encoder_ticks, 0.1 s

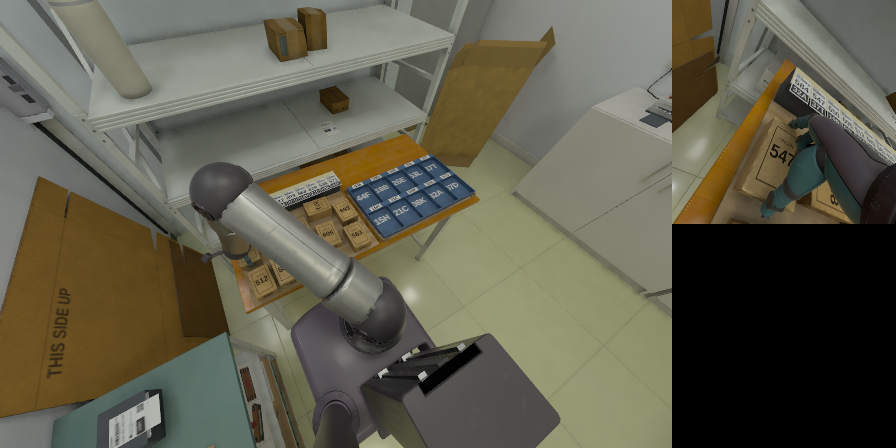R joints -33 60 -1 98 70 -22 -38, 542 241 806, -2 0 -100, 100 -7 -2, 83, tips 12 -19 120, 18 114 120, 6 44 65, -10 42 58, -22 41 52. Torso joints 747. Base. Camera 5 122 1620, 49 -27 -83, -47 -88 0
1675,2727,2042,3159,2847,1801,1618,83,12,-19,120,18,114,120,6,44,65,-10,42,58,-22,41,52,747,0,0,2048

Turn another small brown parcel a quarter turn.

1683,2727,2046,3164,2804,1806,1637,68,12,-4,125,17,100,126,6,44,65,-11,42,58,-21,41,53,747,0,0,2048
